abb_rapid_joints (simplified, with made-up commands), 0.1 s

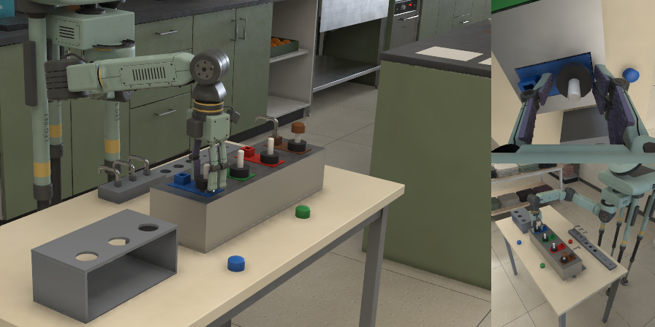R joints 69 102 -80 83 -79 101 -60, 732 -244 146, 0 0 -100, 97 -22 0, 58. Torso joints 597. Base. Camera 1715 -1606 753, -51 79 -32, 83 56 5
MoveAbsJ [68.7,102.1,-80.1,83.5,-78.6,101.1,-60.2], v10, fine, tool0;
g_MoveTo 57.5;
Set_torso [596.9];
Set_base [0.0,0.0,0.0];

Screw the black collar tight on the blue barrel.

MoveAbsJ [68.9,103.0,-80.9,83.8,-78.1,100.1,-85.6], v40, fine, tool0;
Set_base [0.0,-0.1,0.0];
